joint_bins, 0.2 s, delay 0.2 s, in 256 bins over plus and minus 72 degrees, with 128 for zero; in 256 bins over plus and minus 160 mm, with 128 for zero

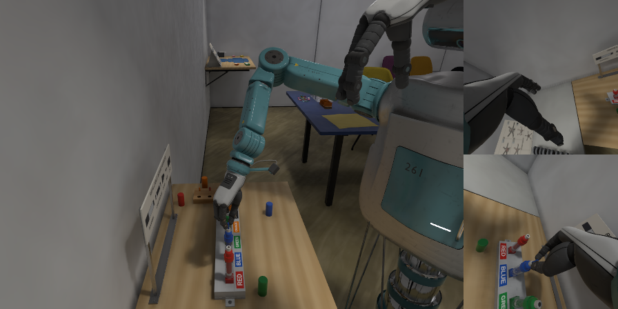R joints -56 127 32 108 57 -24 59, 512 -290 963, 1 0 -100, 95 32 1, 0, tips 15 36 125, 16 57 125, 6 44 65. L joints 123 7 -60 75 72 -115 61, 472 28 1383, 0 0 -100, -100 0 0, 96, tips 15 12 123, 21 -106 124, 4 -106 125. Torso joints 350. Base. Camera 834 252 1465, -48 -77 -43, -85 53 -1

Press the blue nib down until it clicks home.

128 128 128 128 128 128 128 15 128 128 128 128 128 128 128 127 131 128 128 128 128 128 128 128 255 128 128 128 128 128 128 128 128 128 128 128 128 128
